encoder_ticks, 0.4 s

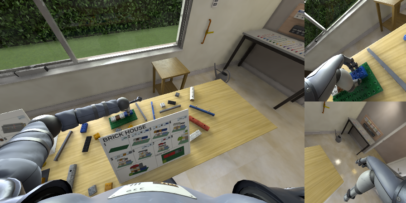R joints -7 125 -9 68 111 -55 29, 477 -698 487, 0 0 -100, 69 -72 0, 96, tips 15 -12 123, 21 106 124, 4 106 125, -13 107 122, -28 104 102. L joints 53 35 -84 89 28 -73 92, 555 180 29, -10 -6 -99, -89 -43 12, 25, tips 16 -25 124, 26 -65 125, 6 -65 124, -10 -43 56, -22 -41 51. Torso joints 773. Base. Head 0 52. Camera 125 0 698, 62 0 -78, 0 -100 0
1963,3470,1948,2822,3315,1420,2376,96,15,-12,123,21,106,124,4,106,125,-13,107,122,-28,104,102,2651,2446,1098,3060,2369,1221,3089,25,16,-25,124,26,-65,125,6,-65,124,-10,-43,56,-22,-41,51,773,0,0,2048,2049,2635

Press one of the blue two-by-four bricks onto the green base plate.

1959,3471,1951,2820,3315,1420,2376,96,15,-12,123,21,106,124,4,106,125,-13,107,122,-28,104,102,2622,2441,1073,3088,2239,1202,3166,10,21,-69,102,21,-42,116,5,-45,115,-10,-43,56,-21,-41,51,773,0,0,2048,2048,2635
